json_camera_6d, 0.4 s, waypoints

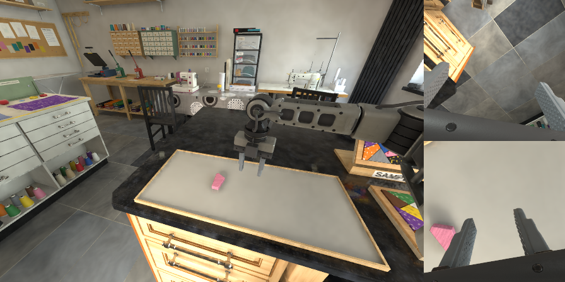R 126 92 515, 0 86 51, 90 21 -37, 49. L -312 -2 -36, 0 86 51, -92 20 -34, 110. Base. Head -23 31. Camera 413, 0 -86 -51
{"right": {"position": [0.126, 0.092, 0.515], "rotation": [0.431, -0.459, 0.777, 0.902, 0.215, -0.374], "gripper": 0.049}, "left": {"position": [-0.312, -0.002, -0.036], "rotation": [0.393, 0.470, -0.790, -0.919, 0.201, -0.338], "gripper": 0.110}, "base": [0.000, 0.000, 0.000], "head": [-0.403, 0.535]}

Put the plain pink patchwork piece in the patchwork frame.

{"right": {"position": [0.037, 0.099, 0.536], "rotation": [0.271, -0.493, 0.827, 0.963, 0.136, -0.234], "gripper": 0.049}, "left": {"position": [-0.312, -0.002, -0.035], "rotation": [0.393, 0.470, -0.790, -0.919, 0.201, -0.338], "gripper": 0.110}, "base": [0.000, 0.000, 0.000], "head": [-0.403, 0.535]}
